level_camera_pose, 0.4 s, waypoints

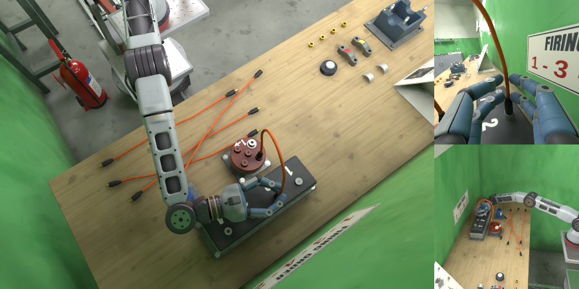R 143 757 140, 97 3 22, 22 4 -97, 8, tips 19 -13 146, 18 12 146, -18 13 146, -18 -11 145. Base. Camera 926, -2 94 34, 100 2 0
R536689285597503522522504403008t500500500i500500500m500500500r500500500 B500500500

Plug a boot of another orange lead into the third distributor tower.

R535689285597504522522505403018t500495500i500505500m500504500r500493501
